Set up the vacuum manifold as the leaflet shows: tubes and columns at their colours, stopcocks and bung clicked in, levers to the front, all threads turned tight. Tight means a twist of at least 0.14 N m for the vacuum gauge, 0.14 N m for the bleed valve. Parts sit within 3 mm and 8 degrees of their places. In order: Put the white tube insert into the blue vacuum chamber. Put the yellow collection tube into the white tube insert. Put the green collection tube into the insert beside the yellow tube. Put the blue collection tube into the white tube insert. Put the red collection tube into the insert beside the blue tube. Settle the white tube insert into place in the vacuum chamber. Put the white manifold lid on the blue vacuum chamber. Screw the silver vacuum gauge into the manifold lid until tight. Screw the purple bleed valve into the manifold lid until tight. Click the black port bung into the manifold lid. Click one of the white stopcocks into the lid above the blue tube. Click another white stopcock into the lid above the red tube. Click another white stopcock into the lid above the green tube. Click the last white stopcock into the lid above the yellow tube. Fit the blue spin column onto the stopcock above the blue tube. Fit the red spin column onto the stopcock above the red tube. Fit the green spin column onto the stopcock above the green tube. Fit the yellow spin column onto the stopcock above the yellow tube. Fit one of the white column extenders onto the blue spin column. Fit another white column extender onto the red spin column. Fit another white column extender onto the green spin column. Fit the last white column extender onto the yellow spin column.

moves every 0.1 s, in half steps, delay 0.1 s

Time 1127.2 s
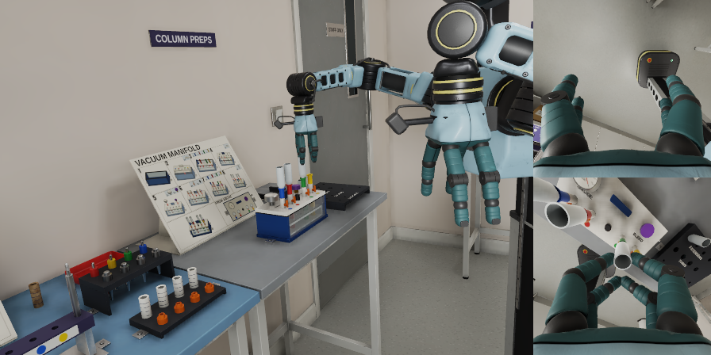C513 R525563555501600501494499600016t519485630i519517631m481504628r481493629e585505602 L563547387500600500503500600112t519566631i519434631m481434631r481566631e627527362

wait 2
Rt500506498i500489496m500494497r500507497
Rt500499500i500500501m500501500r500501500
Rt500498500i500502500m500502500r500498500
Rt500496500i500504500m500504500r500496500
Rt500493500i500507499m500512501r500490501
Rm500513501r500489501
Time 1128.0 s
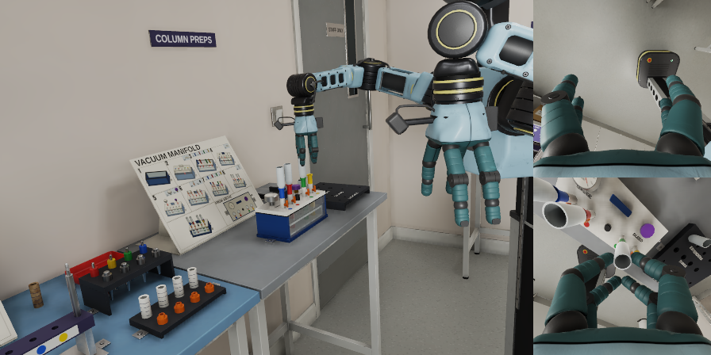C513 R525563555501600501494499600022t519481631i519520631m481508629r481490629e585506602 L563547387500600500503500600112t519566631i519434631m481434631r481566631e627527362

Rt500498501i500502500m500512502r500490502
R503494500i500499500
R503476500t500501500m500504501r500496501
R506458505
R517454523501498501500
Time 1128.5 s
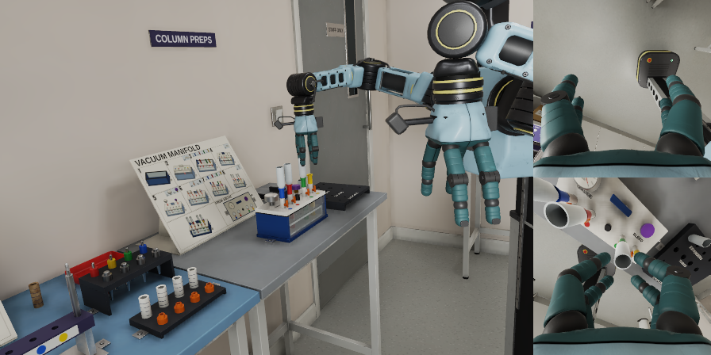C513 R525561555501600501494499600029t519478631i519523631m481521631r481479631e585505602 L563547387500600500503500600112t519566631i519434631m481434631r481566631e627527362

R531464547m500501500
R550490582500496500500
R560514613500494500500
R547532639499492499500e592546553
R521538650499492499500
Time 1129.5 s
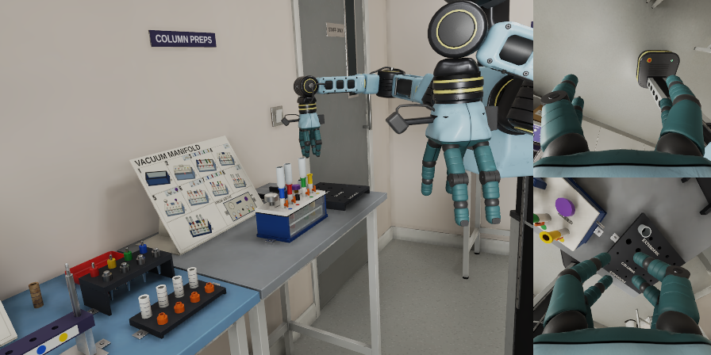C513 R529569600501600499485501599029t519478631i519523631m481522631r481478631e604516613 L563547387500600500503500600112t519566631i519434631m481434631r481566631e627526362

R487624542503494503500
R497602519
R500572506e490508496
R501540501
hold
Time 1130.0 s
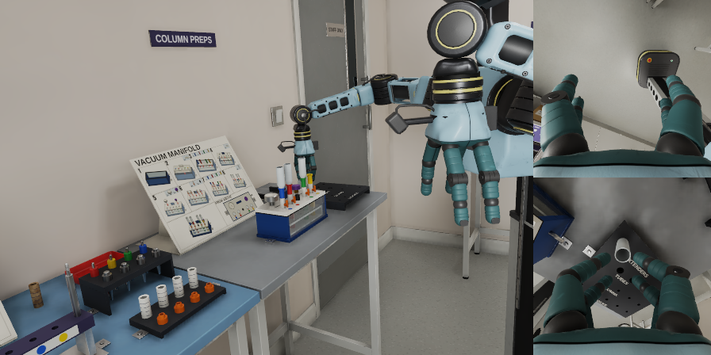C513 R526591607501600500482500598029t519478631i519523631m481522631r481478631e600519613 L563547387500600500503500600112t519566631i519434631m481434631r481566631e627527362

hold
hold
hold
Rt500510500i500490500m500490500r500510500
R501500501t500503499i500496499m500495499r500505499
Rt500503500i500497500m500497500r500504500
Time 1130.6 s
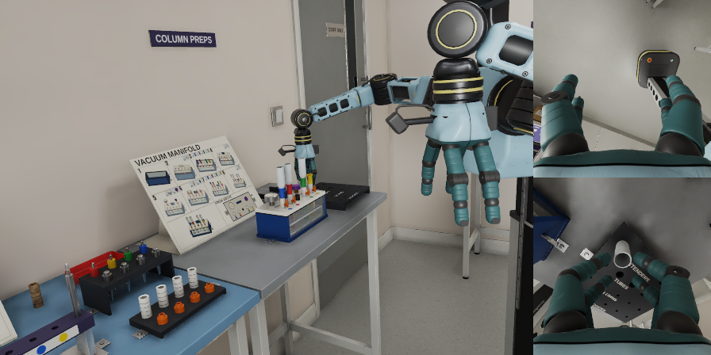C513 R526592607500600500482500598020t519482631i519519631m481518631r481482631e601519613 L563547387500600500503500600112t519566631i519434631m481434631r481566631e627527362

Ri500501500m500496500r500505500
Rt500499500r500504500
Rt500499500m500496500r500504500
Rt500504499i500494498m500496498r500505498
Rt500510497i500487495m500490495r500511495
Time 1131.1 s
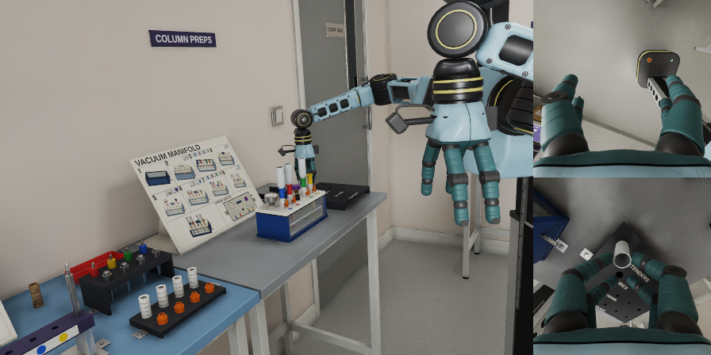C513 R526592607500600500482500598021t519482631i519519631m481513631r481487631e600519613 L563547387500600500503500600112t519566631i519434631m481434631r481566631e627527362

Rt500514495i500480492m500484492r500517492
R501496499r500513493
R501480499r500510495
R501460496m500490496
R505438480
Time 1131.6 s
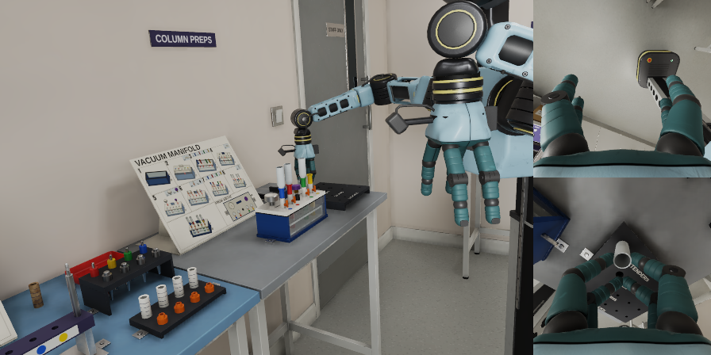C513 R526591607500600500482500598016t519485630i519516630m481507627r481495627e601519613 L563547387500600500503500600112t519566631i519434631m481434631r481566631e627527362

R508422456500502500500
R512414424499506499500
R515410400499510499500
R517410386499510499500
R518412382500510500500
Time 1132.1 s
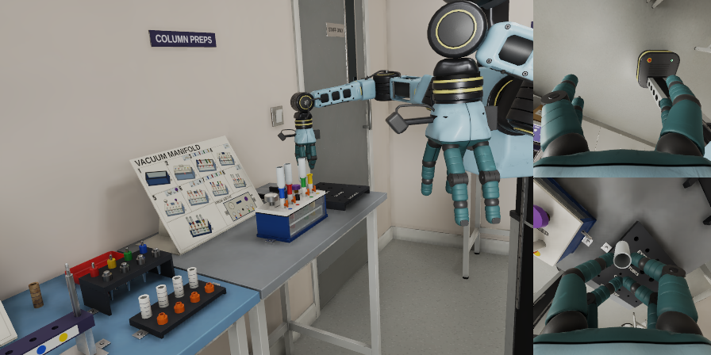C513 R527574594499600500486500599016t519485630i519516630m481506628r481495628e602515613 L563547387500600500503500600112t519566631i519434631m481434631r481566631e626527362

R519416380500510497500e471458482
R518420382499510499500
R516438393499508499500
R514458410499506499500
R511486440499504499500
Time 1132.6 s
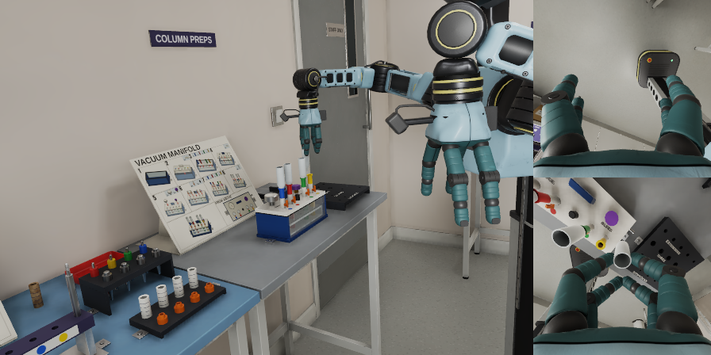C513 R530557569499600501492499600016t519485630i519516630m481506628r481495628e595507609 L563547387500600500503500600112t519566631i519434631m481434631r481566631e627526362

R508506467
R505512488
hold
hold
R503500500
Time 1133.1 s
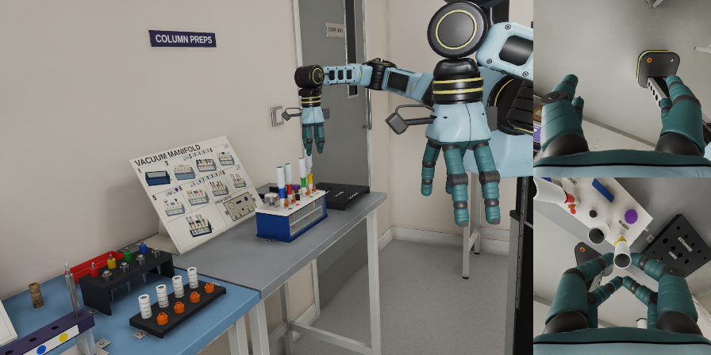C513 R531557563500600500494500600016t519485630i519516630m481506628r481495628e594507608 L563547387500600500503500600112t519566631i519434631m481434631r481566631e627526362

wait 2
R503504500499500499500
R503510500
R503516500
R503520503
R503522503
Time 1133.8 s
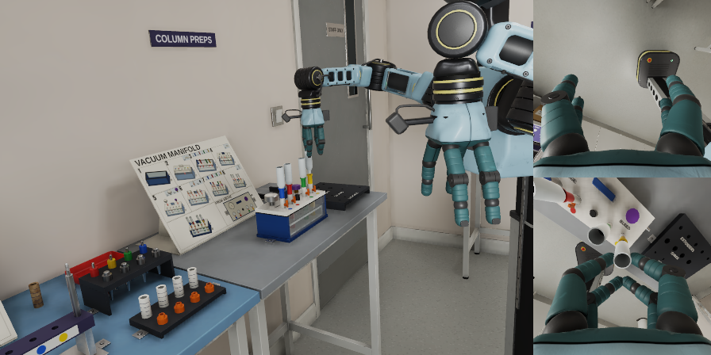C513 R531559563501600500494500600016t519485630i519516630m481506628r481495628e594508608 L563547387500600500503500600112t519566631i519434631m481434631r481566631e627526362

R501520501
R503514500
hold
hold
hold
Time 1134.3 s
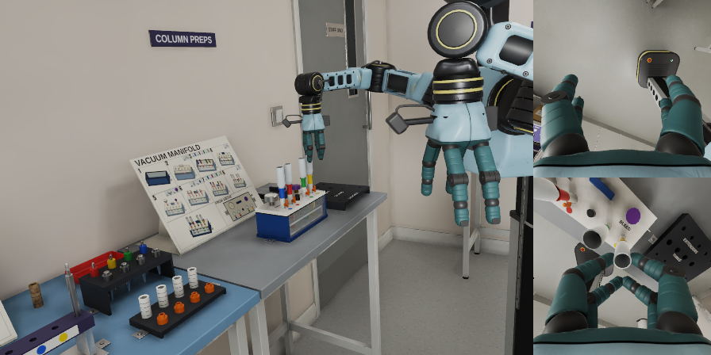C513 R531562563500600500494500600016t519485630i519516630m481506628r481495628e594508608 L563547387500600500503500600112t519566631i519434631m481434631r481566631e627526362

hold
R501500501t500506498i500490497m500495498r500505498
Rt500499500i500501500m500499500r500499500
Rt500498500i500502500m500502500r500498500
Rt500496500i500504500m500504500r500496500
Rt500494500i500506500m500510501r500490501
R501498501m500511502r500488502
Rt500498500i500501500m500510502r500489502
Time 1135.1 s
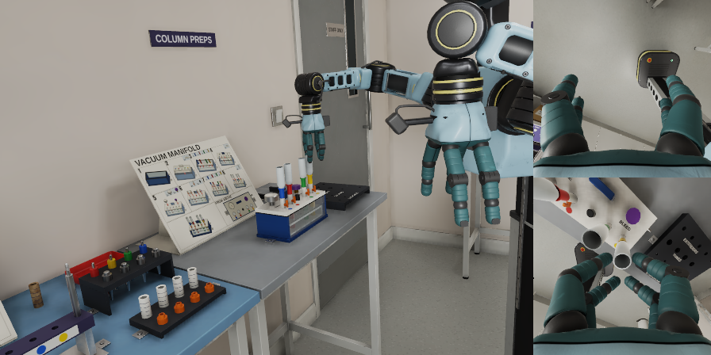C513 R531563563501600500494501600029t519478630i519523630m481515629r481486629e594508608 L563547387500600500503500600112t519566631i519434631m481434631r481566631e627526362

R503494500t500500501i500500501m500507502r500493502
R503478500r500496501
R506454503m500503501r500497501
R515424511
R531406522e530478508
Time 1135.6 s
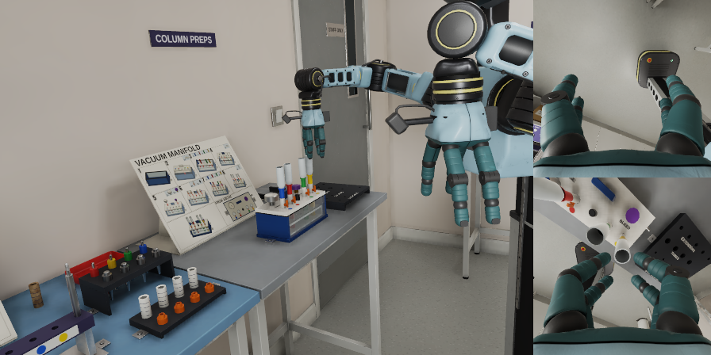C513 R532556563500600499494501600029t519478631i519523631m481522631r481478631e594507608 L563547387500600500503500600112t519566631i519434631m481434631r481566631e627526362

R560412546
R588430566
R611462583
R618492590
R611524586
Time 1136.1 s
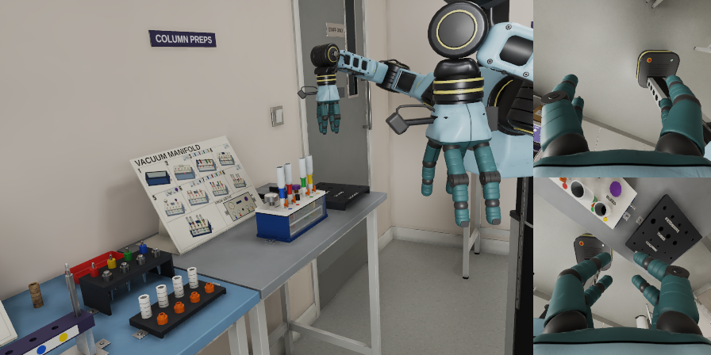C513 R550543577499600499494501600029t519478631i519523631m481522631r481478631e612513615 L563547387500600501503499600112t519566631i519434631m481434631r481566631e627527362

R594546572
R563552546
R535548524
R513530509
R506516503
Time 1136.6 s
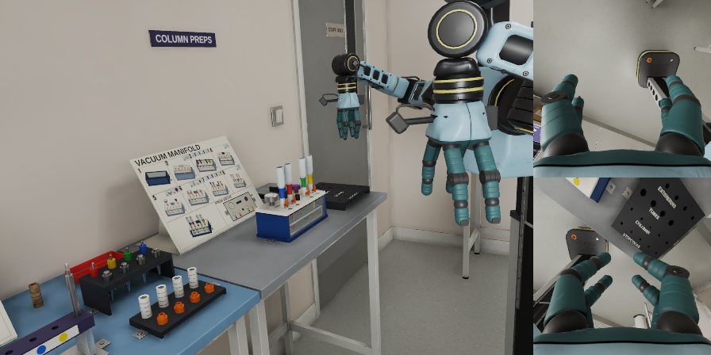C513 R563552587500600499494501600029t519478631i519523631m481522631r481478631e627526617 L563547387500600500503500600112t519566631i519434631m481434631r481566631e626526362

hold
hold
hold
hold
hold
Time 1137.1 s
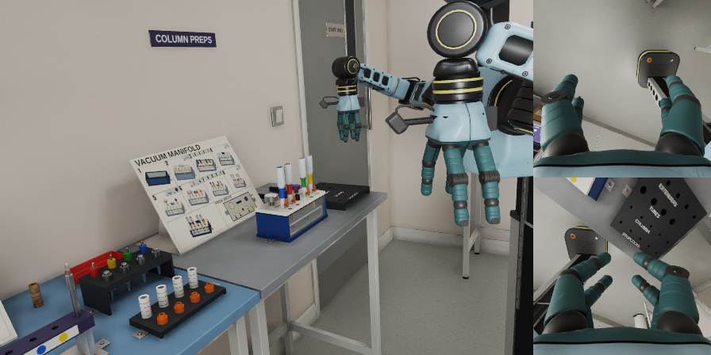C513 R563553587500600500494501600029t519478631i519523631m481522631r481478631e627527617 L563547387500600500503500600112t519566631i519434631m481434631r481566631e626526362

hold
hold
hold
hold
hold
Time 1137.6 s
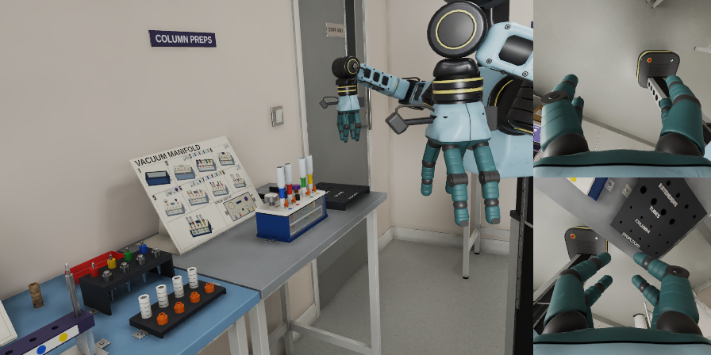C513 R563553587501600500494501600029t519478631i519523631m481522631r481478631e627527617 L563547387500600500503500600112t519566631i519434631m481434631r481566631e626526362

done
